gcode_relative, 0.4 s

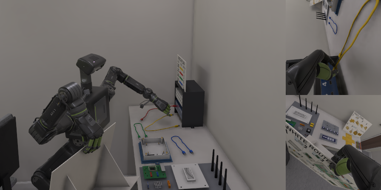R 320 -590 374, -27 1 -96, 96 0 -27, 0, tips 15 36 124, 20 49 125, 4 49 123, -12 46 121, -28 48 109. L 399 525 72, 57 38 -73, -59 81 -4, 1, tips 16 -36 124, 16 -59 125, 7 -45 62, -10 -43 55, -22 -42 51. Base. Camera 789 -1472 905, -27 91 -32, 96 28 -2

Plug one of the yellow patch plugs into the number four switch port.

T1 G91 G1 X-0.4 Y0.3 Z0.3
T2 G91 G1 X-12.0 Y29.1 Z33.4 A-2.1 B-0.3 C-14.4 S0.6
T2 M100 (thumb) 1.5 -11.7 -6.8
T2 M100 (index) 2.4 11.5 -7.1
